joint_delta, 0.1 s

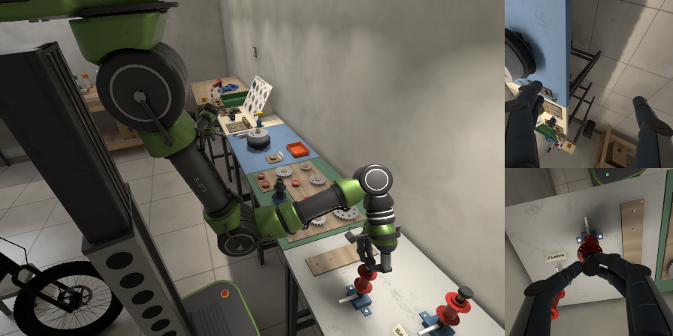R joints 17 10 101 139 104 75, 477 -418 1024, 0 0 -100, 26 97 0, 15, tips 0 -16 145, 12 16 146, -12 17 146. L joints 47 6 93 -28 -99 -44, 377 609 955, 33 34 -88, -94 6 -33, 126, tips 0 75 145, 12 -74 147, -12 -74 147. Torso joints 784. Camera 61 -650 1620, 33 76 -56, 89 -44 -8

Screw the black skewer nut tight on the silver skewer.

R501526467486581604485t500520491i500485494m500484494 L500501498500500501500
